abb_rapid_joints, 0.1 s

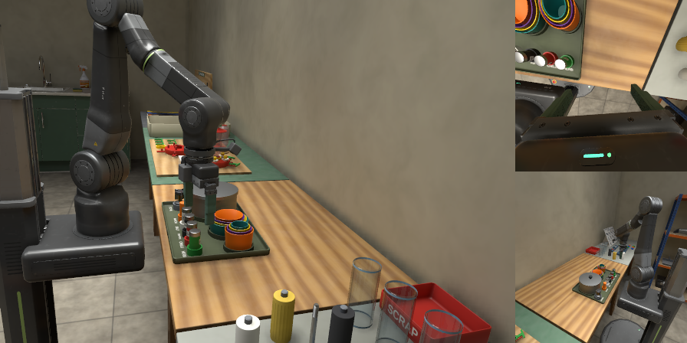R joints 41 17 104 0 59 -55, 290 -283 182, 0 0 -100, 25 -97 0, 110. Torso joints 480. Base. Camera 142 -1135 533, 31 91 -28, 95 -30 6
MoveAbsJ [40.6,17.0,104.5,0.1,58.6,-55.1], vmax, fine, tool0;
g_MoveTo 110.0;
Set_torso [480.1];
Set_base [0.0,0.0,0.0];

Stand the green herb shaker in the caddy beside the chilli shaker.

Stop;
